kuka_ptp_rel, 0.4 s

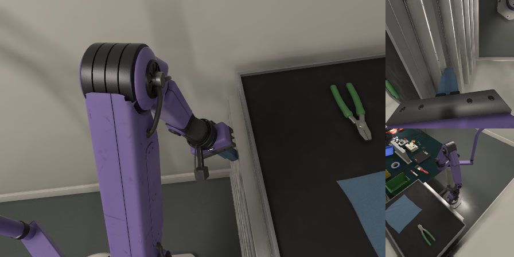R joints 35 -67 31 131 -72 30 54, 424 -3 918, 35 -34 -87, -62 61 -49, 0. Camera 180 -183 1553, 32 42 -85, 65 -75 -12

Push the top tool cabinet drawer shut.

PTP_REL {A1 -3.25, A2 -0.60, A3 -4.81, A4 2.96, A5 5.34, A6 1.83, A7 -1.91}
GRIP(40.0)
